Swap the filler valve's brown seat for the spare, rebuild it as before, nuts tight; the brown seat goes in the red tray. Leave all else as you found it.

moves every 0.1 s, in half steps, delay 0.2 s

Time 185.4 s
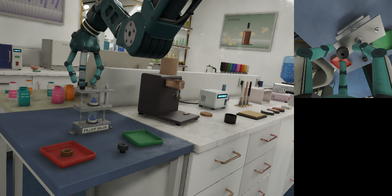C510 R452522442500600500594500465055t500463652i530518652m470517652e499488382

R534476458500492498500
R545500448500492500500
R559530439500492500500
R569550435500492500500
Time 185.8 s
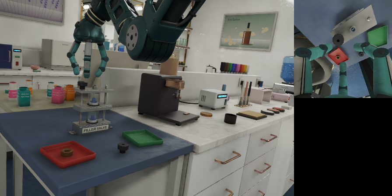C510 R458517434500600500595500469056t500463652i532518652m469518652e503493379

R575568438
R577578444
R576584450
R574586453
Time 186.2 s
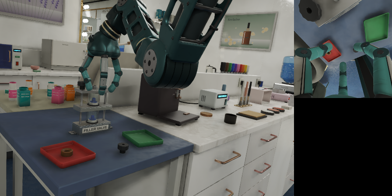C510 R473530421500600501596501473056t500464652i532518652m469518652e515505364

R566578459498502500500
R556568467
R539558476
R525548485
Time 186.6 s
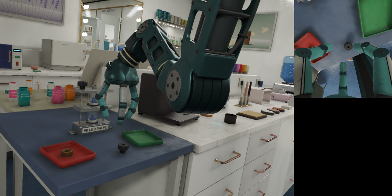C510 R487546413499600500596501472056t500464652i532518652m469518652e524511348

R512528493
R504510498
hold
hold
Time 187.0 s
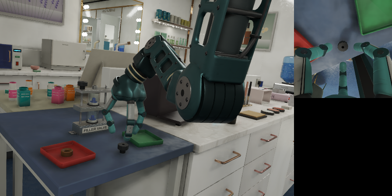C510 R491553410500600500596500472056t500464652i532518652m469518652e526511344

R500516500500502498500t500503500i498499500m502499500
R498530500500504500500t500505500i496498500m504498500
R498540500
R498538500500502500500t500505500i496498500m504498500
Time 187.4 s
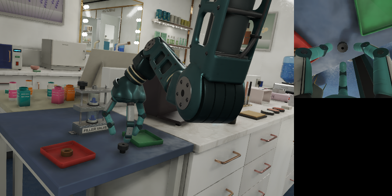C510 R491555411500600500596499471054t500465652i531518652m469518652e526511344

R500530500t500505500i496498500m504498500
R500520500502502500500t500505500i496498500m504498500
R500510500t500505500i496498500m504498500
R500504498t500505500i496498500m504498500
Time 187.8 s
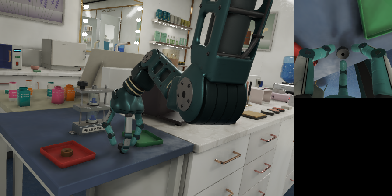C510 R491563411500600500595500469042t500472652i526515652m474515652e526512342

Rt500505500i496498500m504498500
Rt500505500i496498500m504498500
Rt500505500i496498500m504498500
Rt500505500i496498500m504498500
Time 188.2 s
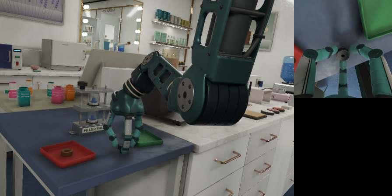C510 R491563411500600500595500469031t500478652i522512652m479512652e526512342

Rt500499500i496498500m499500500
Rt500509495i488493494m512493494
R500496500t500519490i477487486m524486486
R500488500t500521489i476486484m526485484
R500474500t500518491i479488487m523487487
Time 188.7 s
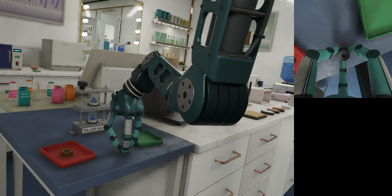C510 R491563411500600500595500469027t500480652i519511653m480512652e526512342

R500466500
R498466506
R494472510
R489468520
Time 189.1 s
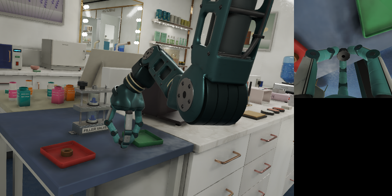C510 R491558411500600501595500469025t500481652i518510652m481511652e526512342

R485458529
R476440547
R467424562498502500500
R462416574
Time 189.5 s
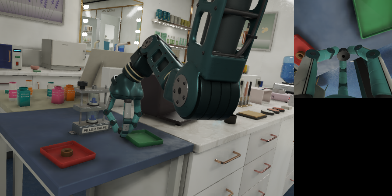C510 R488550415500600500595500469025t500481652i518510652m481511652e523510351

R462418580
R460424584
R460430588502502500500
R460442590
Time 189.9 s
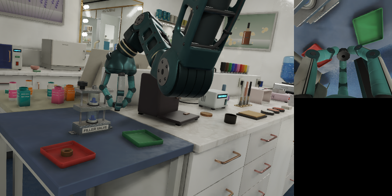C510 R480533431500600500595500468025t500481652i518510652m481511652e515501371

R462452588
R468464575t500519490i478487486m524485485
R477478557t500521489i475485484m526484483
R484496541t500524487i472484481m529482480
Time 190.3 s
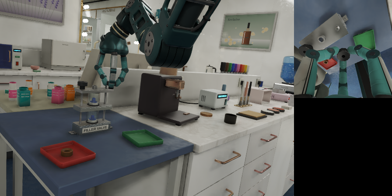C510 R472521449500600500595500467025t500481652i518510652m481511652e509487388

R489508529502502500500t500523488i473485482m528483481
R493508516t500517492i479488488m522486487
Rm522486487
Rm522486487
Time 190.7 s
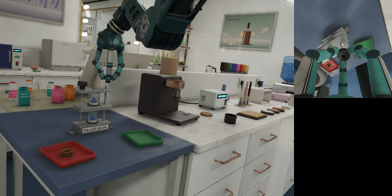C510 R469521457500600500594500467024t500481652i518510652m481511652e507482392

R500500500t500518491m522486487
Rm522486487
R498508502m522486487
R496514502m522486487
R498518500m522486487
